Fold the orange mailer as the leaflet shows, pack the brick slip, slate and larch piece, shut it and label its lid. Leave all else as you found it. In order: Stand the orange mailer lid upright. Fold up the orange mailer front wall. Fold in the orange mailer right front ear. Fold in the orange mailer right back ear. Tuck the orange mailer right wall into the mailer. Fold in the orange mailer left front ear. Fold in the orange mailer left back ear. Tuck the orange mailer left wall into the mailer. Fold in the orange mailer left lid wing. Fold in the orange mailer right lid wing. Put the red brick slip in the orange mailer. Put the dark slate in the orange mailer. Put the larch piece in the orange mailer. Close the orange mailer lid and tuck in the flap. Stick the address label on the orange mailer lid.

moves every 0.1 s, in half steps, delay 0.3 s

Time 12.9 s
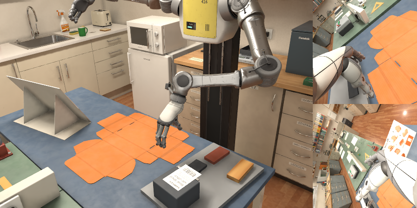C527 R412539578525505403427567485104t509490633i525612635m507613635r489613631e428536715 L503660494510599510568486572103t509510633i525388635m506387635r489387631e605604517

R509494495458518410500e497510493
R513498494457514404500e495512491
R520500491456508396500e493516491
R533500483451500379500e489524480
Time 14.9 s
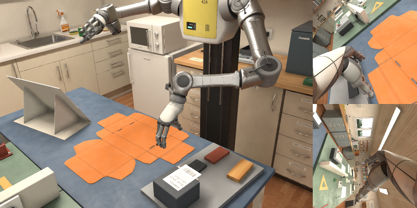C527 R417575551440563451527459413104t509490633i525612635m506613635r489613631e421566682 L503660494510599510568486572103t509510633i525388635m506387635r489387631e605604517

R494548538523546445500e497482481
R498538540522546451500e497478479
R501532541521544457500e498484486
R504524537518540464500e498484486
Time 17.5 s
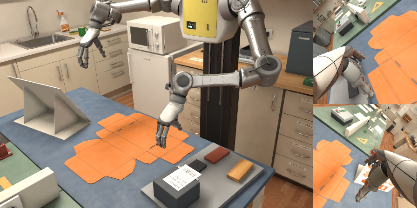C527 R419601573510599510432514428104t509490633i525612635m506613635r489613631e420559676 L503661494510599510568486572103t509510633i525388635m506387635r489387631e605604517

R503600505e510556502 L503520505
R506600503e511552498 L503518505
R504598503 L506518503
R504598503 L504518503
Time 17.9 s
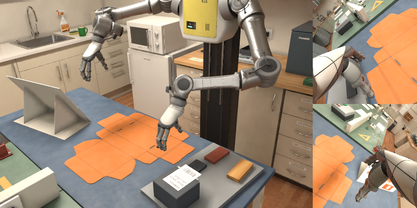C527 R420622574510599510432515428104t509490633i525612635m506613635r489613631e422571677 L504665494510599510568486572103t509510633i525388635m506387635r489387631e605606519

R506600503 L504518503
R503600505 L503518505
R503600505 L503520505
R504600503e524554490 L504520503
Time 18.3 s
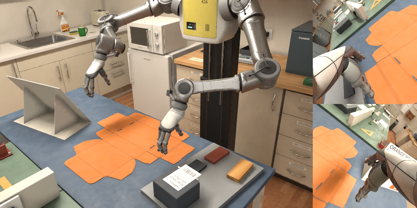C527 R420644574510599511432515428104t509490633i525612635m506613635r489613631e425583677 L504669494510599510568486572103t509510633i525388635m506387635r489387631e605608520

R504600503e524550488 L504518501
R504594503 L504518503
R503570505 L503524505
R503544505 L503528505
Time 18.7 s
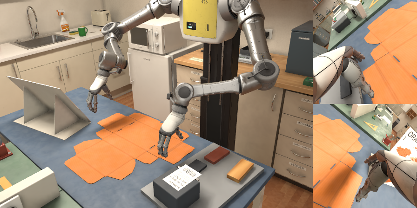C527 R421665575510599511432515428104t509490633i525612635m506613635r489613631e430594675 L504674495510599510568486572103t509510633i525388635m506387635r489387631e605610521

R503530505 L505528505
R506526503 L506526503
R504516503 L504516503
L502506502
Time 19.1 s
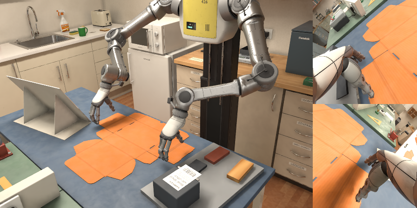C527 R421678575510599511432515428104t509490633i525612635m506613635r489613631e433600675 L505678495510599510568486572103t509510633i525388635m506387635r489387631e605612523

hold
hold
R502498502
hold
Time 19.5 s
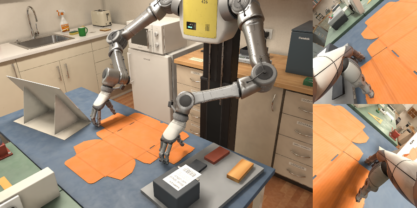C527 R421682575510599510432514428104t509490633i525612635m506613635r489613631e434602674 L505683496510599510568486572103t509510633i525388635m506387635r489387631e605614524

hold
L500498502
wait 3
R502506500 L502506502
R502512500 L502512502
R502510502 L502510502
hold
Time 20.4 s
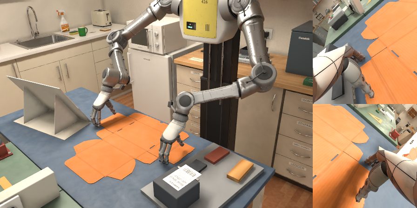C527 R421683575510599510432514428104t509490633i525612635m506613635r489613631e434602674 L505683496510599510568486572103t509510633i525388635m506387635r489387631e605614525

hold
hold
R512504500 L500502512
R522502500 L498502522
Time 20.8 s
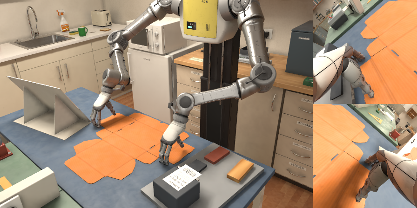C527 R421684575509599510432513428104t509490633i525612635m507612635r489613631e435603674 L505684496509599509568487572103t509510633i525388635m506388635r489387631e604615525

R531502499m501500501 L499502528
R532502503 L503502531
R534502516e501502506 L515502535m501501501
R538504530m501497501e501502518 L526502539
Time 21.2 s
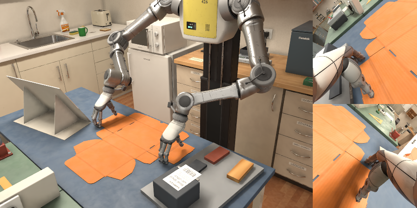C527 R424684575509599509432513428104t509490633i525612635m506614635r489613631e436604674 L504684499509599509568487572103t509510633i525388635m506386635r489387631e605616526

R535504536e502504525 L532502538m501503501
R531504533m501496501e502504523 L531502533
R529504531m500496501 L527502531e520500501
R527504531m500495500 L526502529m500503500
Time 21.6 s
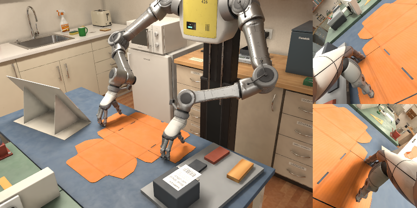C527 R431684579509599509432513428104t509490633i525613635m507615635r489613631e436605679 L508684506509599509568487572103t509510633i525387635m507385635r489387631e610618528

R527504531m500495500 L528502529
R527504531 L527502531m500504500
R529502531 L527502531i500501500m500503501
R529502533i500499500m500497501 L527502531
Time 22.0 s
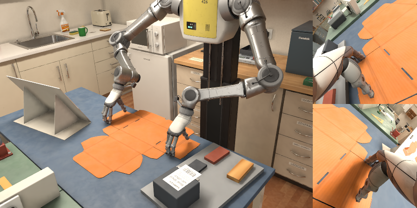C527 R436684585509599509432513428104t509490633i525613635m507613635r489613631e437606684 L514684511509599509569487572103t509510633i525387635m507387635r489387631e615618529

R527502531 L528502529
R527504531 L528502529
R527504531e501500516 L528502529m499502500
R525504530m499499501 L528502529
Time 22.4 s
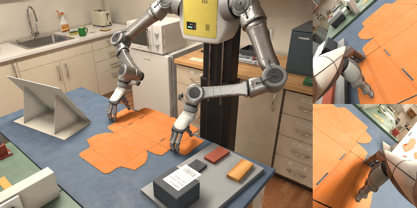C527 R442684591509599509432513428104t509490633i525612635m507611635r489613631e438607689 L519684517509599509569487572103t509510633i525388635m507387635r489387631e621620532

R522504526 L522502524
R519504521 L517502519
R515504519 L516502517e508496499
R514502516 L516500515m500501501
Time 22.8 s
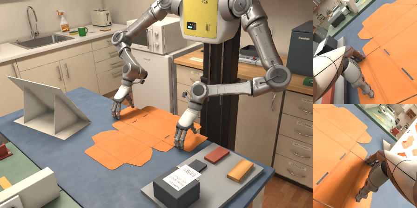C527 R446684596509599509432513428104t509490633i525612635m507613636r489613631e439607693 L524684523509599509569487572103t509510633i525388635m506388635r489387631e625621534

R508492511 L511490508
R501480506 L506478499
R491462503m500498500 L501460492
R491446505m500501499 L506446491m500499499
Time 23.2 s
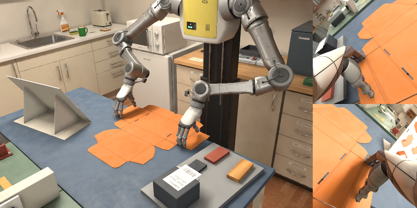C527 R449684598509599509432513428104t509490633i525612635m506613636r489613631e439608695 L526684525509599509569487572103t509510633i525388635m506388635r489387631e627620534

R504432527i500501500e479458519 L526432504
R515426543m500502499e480452533 L543428519
R515450535 L536450518
R508480515i500499500
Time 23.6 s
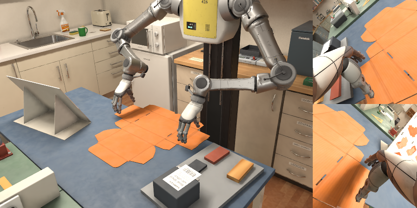C527 R448673600510599510432514428104t509490633i525612635m506612635r489613631e436601698 L528673524509599510568486572103t509510633i525388635m506388635r489387631e630615531

hold
hold
hold
hold
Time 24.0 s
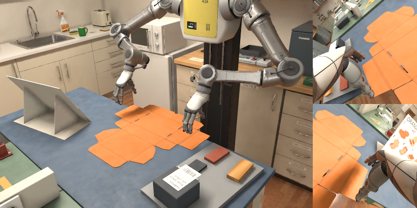C527 R449667605510599510432514428104t509490633i525612635m506613635r489613631e435597702 L533667526509599510568486572103t509510633i525388635m506388635r489387631e634613530

R505498505 L505498505
hold
R502500502
hold
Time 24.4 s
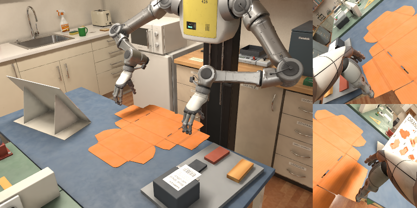C527 R449667605510599510432514428104t509490633i525612635m506613635r489613631e435597702 L532667526510599510568486572103t509510633i525388635m506388635r489387631e634613530

hold
hold
Lt500496501i500497499m500499500
Lt504474505i501487495m500491499r500497499
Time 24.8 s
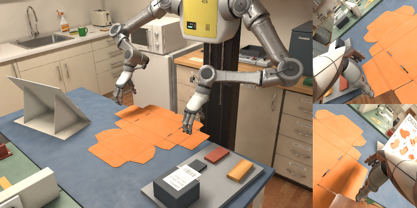C527 R449667605510599510432514428104t509490633i525612635m506613635r489613631e435597702 L532667526510599510568486572103t509510633i525388635m506388635r489387631e634613530

Lt510436500i503471484m500476496r498485495
Lt517406481i503466476m499457483r495472487
Lt517414467i503469474m498459478r493465479
Lt512446469m499477485r495478485
Li501492491m499490490r497489491
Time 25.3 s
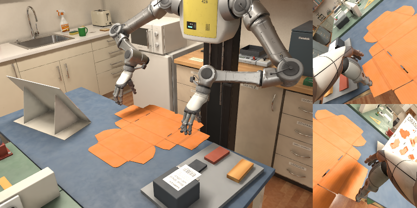C527 R449667605510599510432514428104t509490633i525612635m506613635r489613631e435597702 L532667526510599510568486572073t518453635i527363622m506362630r487372626e634613530

Lt502492492i500498497m500495495r499493493
Lt501495495
Rt500504501i500503499m500501500 Li500499499
Rt504526505i501513495m500508499r500503499 Li500499499
